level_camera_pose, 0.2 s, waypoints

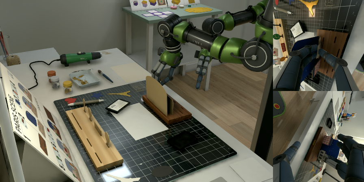R 264 534 1103, -31 55 -78, -8 -83 -55, 100, tips 0 -59 146, 12 58 147, -12 58 147. L 92 539 1066, -40 89 -21, 79 46 40, 0, tips 0 7 146, 12 -9 146, -12 -7 148. Base. Camera 634, 0 47 88, 100 0 0
R566633526469555422492417445100t500500500i500500500m500500500 L523635516460589479579546540000t500500500i500500500m500500500 B500500500

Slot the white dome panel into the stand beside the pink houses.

R566633526468555423492417445100 L524636517459589480582545536000t500494497i500505498m500505497
